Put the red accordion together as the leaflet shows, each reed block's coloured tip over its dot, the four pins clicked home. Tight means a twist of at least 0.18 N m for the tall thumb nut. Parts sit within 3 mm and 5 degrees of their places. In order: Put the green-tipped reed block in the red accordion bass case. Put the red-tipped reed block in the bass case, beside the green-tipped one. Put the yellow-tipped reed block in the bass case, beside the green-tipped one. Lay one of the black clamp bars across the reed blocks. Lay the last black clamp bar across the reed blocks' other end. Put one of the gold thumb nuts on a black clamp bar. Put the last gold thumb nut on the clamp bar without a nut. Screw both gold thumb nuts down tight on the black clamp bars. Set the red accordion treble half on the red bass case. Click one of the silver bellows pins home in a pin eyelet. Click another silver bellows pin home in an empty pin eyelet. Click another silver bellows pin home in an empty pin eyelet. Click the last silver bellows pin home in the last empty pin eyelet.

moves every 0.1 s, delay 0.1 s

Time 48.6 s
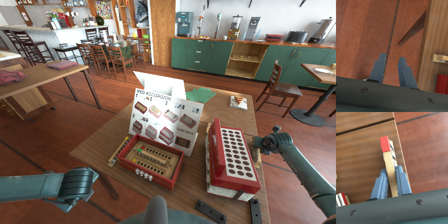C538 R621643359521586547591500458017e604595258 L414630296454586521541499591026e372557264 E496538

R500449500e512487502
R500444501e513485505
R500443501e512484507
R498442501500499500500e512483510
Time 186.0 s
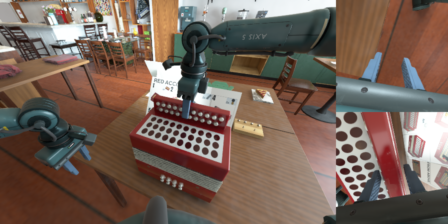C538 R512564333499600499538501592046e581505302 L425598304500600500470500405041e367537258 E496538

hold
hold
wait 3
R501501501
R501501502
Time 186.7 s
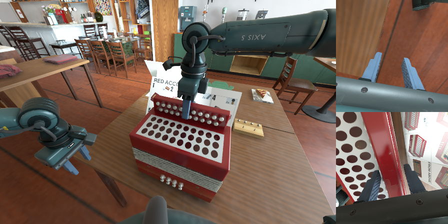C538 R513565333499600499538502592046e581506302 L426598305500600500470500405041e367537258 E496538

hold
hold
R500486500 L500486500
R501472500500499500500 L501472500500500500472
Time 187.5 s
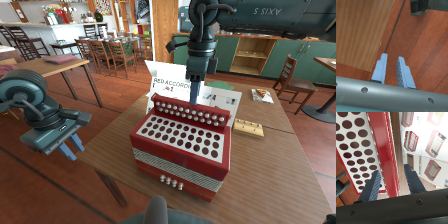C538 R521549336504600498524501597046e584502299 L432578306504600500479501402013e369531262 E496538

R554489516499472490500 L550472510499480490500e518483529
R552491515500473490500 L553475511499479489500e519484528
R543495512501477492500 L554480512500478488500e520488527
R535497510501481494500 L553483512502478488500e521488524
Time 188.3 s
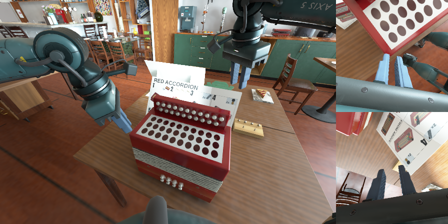C538 R558545347524596511458500591026e599503289 L473563315531594513537500407013e386520283 E496538

R537504512504480494500 L546501513505481491500
R533505511504482495500 L548504513506480490500
R536508513504480495500 L541505512506482491500
R541510515505477494500 L531504509505486494500
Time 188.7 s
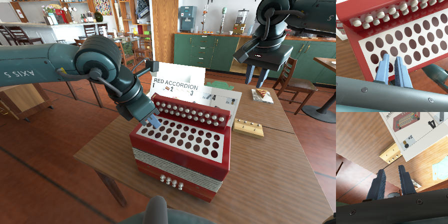C538 R574547352527593525433499574026e608508283 L492565320537588529561500421013e397517291 E496538

R540511514506478495500 L517502505503492497500
R535511512506480496500
R531514513505482496500 L499500500500500499500
R531520515505483497500
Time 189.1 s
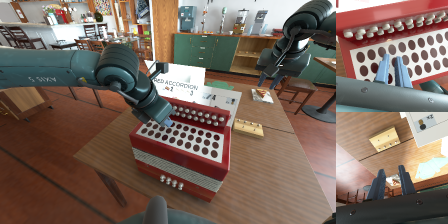C538 R589553358523589540414499551026e618517275 L496565321537586533566500425013e401516293 E496538

R528532518504486498500
R524541521503490498500
R517548522
R512550522
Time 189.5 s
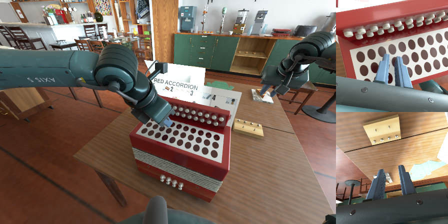C538 R600569367519587547407500537026e621525273 L496565321538586533566500425013e401517293 E496538

R509551522
R509551522
R509551522e489509520
R509551522
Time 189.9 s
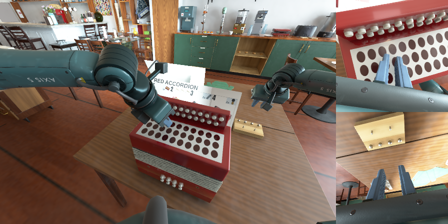C538 R604591376519587546407500537026e618530280 L496565321538586533566500425013e401517293 E496538

R508550521
R507549520
R506540518
R504529513
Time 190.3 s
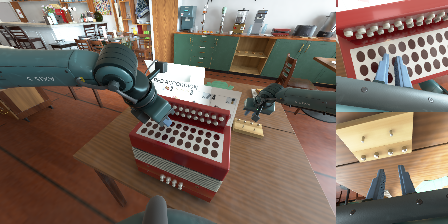C538 R607611384519587546407500537026e611537290 L496565321538586533566500425013e401516293 E496538

R502515507
hold
hold
R499500500
hold
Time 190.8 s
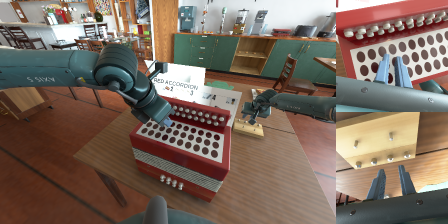C538 R608615386518586547407500537026e610539292 L496565321538586533566500425013e401516293 E496538

hold
R499505499
R498510499500499500496
R499512499
R500510500
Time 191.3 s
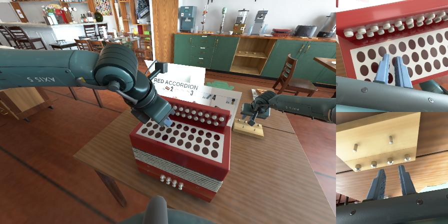C538 R607617386518587547407500537022e609540292 L496565321538586533566500425013e401517293 E496538

R500509500
R500508500
R500505500
hold
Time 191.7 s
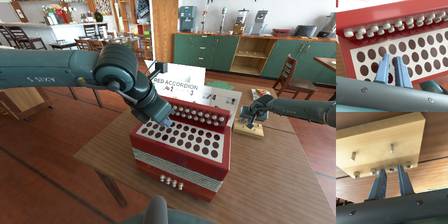C538 R607621386518586547407500536022e608542293 L496565321538586533566500425013e401516293 E496538

hold
R500501499500500500497
R500501499500500500478
hold
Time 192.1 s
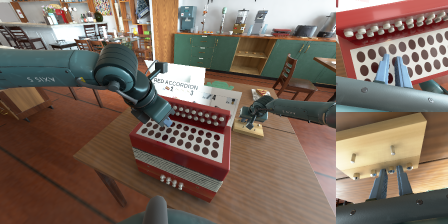C538 R608621386518586547407500536012e609542293 L496565321538586533566500425013e401517293 E496538

hold
hold
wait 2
R500490500
R499480499
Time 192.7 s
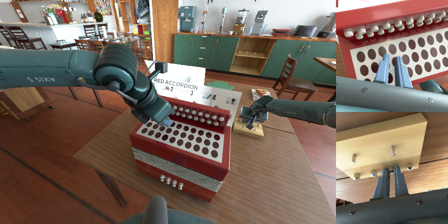C538 R607620385518587547407500536010e609541292 L496565321538586533566500425013e401516293 E496538

R498474494500501500500
R495476485498503500500e509483489
R491478470496505501500
R487480458494507503500
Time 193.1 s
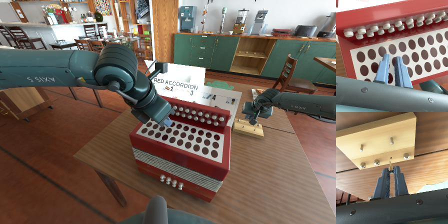C538 R605610379520588544408500540010e614535287 L496565321538586533566500425013e401516293 E496538

R484481451493508503500
R483482449492510503500
R482485449490514505500
R481489450487518507500
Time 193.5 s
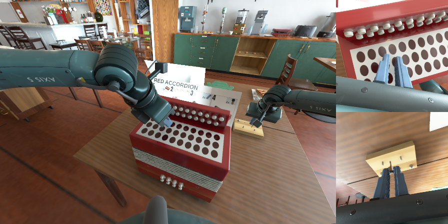C538 R598602358520593531415501553010e621532276 L496565321538586533566500425013e401517293 E496538

R481496457484520507500
R481502464482522508500e495495508
R481504469482523509500e494496510
R481504471483524510500e495497508
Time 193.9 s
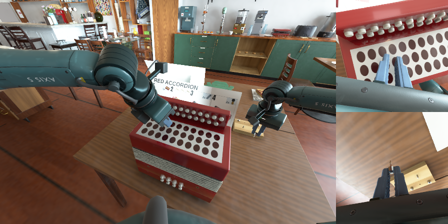C538 R591602341514599502436508576010e620531277 L496565321538586533566500425013e401517293 E496538

R481505472484524511500e498502504
R480504474485523512500e500505501
R480504473486523513500e504505494
R480503474487523514500
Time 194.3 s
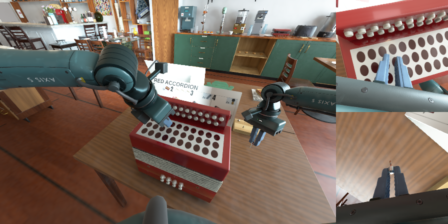C538 R582604329494597478463518591010e620532277 L496565321538586533566500425013e401517293 E496538

R479503475488523515500
R479503476489523516500
R479502476490523517500
R479502477491523517500
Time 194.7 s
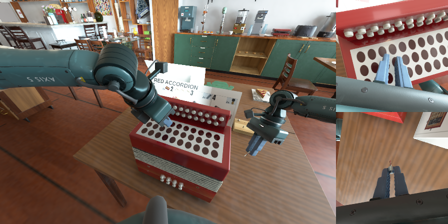C538 R573605319463588470490528595010e624536270 L496565321538586533566500425013e401516293 E496538

R479502478493523517500
R479501479494523518500
R479501479495523519500
R480501480496523519500
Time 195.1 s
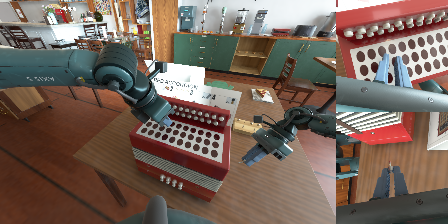C538 R564606310433572480513538592010e629541256 L496565321538586533566500425013e401516293 E496538

R481501481497524519500
R482500482498523518500
R482501484499520516500
R481503486500516513500
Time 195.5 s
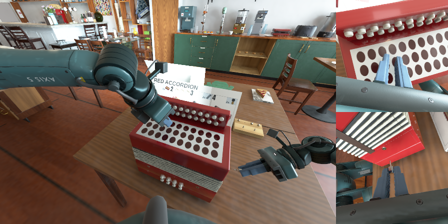C538 R556606302414551504531547583010e631543239 L496565321538586533566500425013e401516293 E496538

R480506491500510508500
R480509495e501498511
R486507498500500501500e500497513
hold
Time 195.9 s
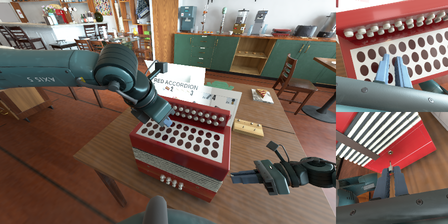C538 R549609299411544511535550580010e631542240 L496565321538586533566500425013e401517293 E496538

hold
hold
R499500503
R497500505500499500500
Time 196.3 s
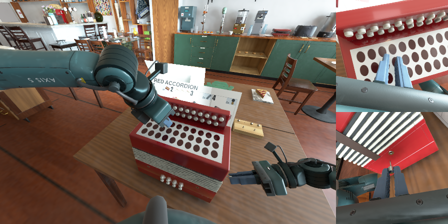C538 R548609300411544511535549580010e631543241 L496565321538586533566500425013e401517293 E496538

R496500506501498500500
R496500506501498501500
R496500504
R496500503
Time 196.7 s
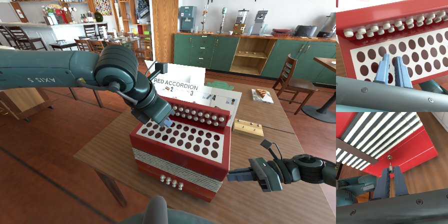C538 R547609302410543510532549581010e630543245 L496565321538586533566500425013e401517293 E496538

R495500502
R495500502
R495500501
R496500501
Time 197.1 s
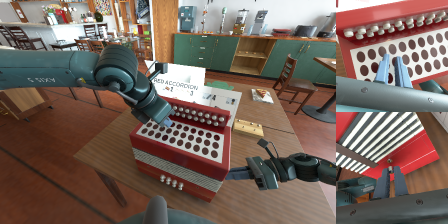C538 R545609303410543510532549581010e630543247 L496565321538586533566500425013e401517293 E496538

hold
R499500501
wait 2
R497500502 L500504500
R493500503 L500509501
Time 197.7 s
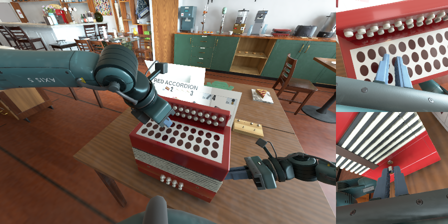C538 R544609303410543510532549581010e630543248 L496565321538586533566500425013e401517293 E496538

R491500504 L500512501
R491500504 L499511500
R492500504 L500511499
R491500504 L499510500
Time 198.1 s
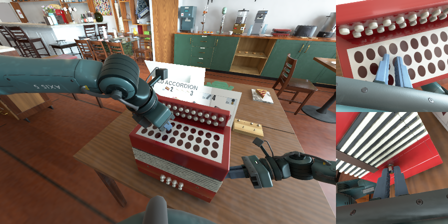C538 R542609304410543509532549581010e630543251 L496570321538586533566500425013e400519294 E496538

R492500504 L499508501
R494500503
R494500503500500500500
hold
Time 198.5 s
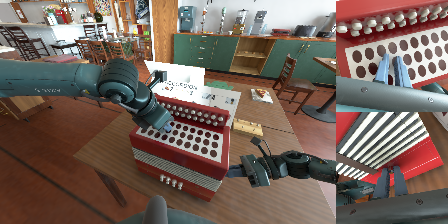C538 R541609305410543510532549581010e629543252 L496570322539586534566500425012e400520294 E496538

hold
R498500501
R501500500
R502500500
R503500500
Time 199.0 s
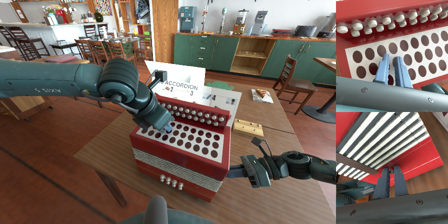C538 R541609304410543510532549581010e630543251 L497570321539586534566499425013e400520294 E496538

hold
R503500500500500500510
R502500500
hold
hold
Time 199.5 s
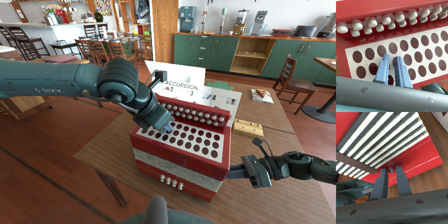C538 R542609304410543510533549581020e630543250 L496570322539586534566500425013e400520294 E496538

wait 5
R499500501
hold
hold
R500501501
R502501500 L499507501
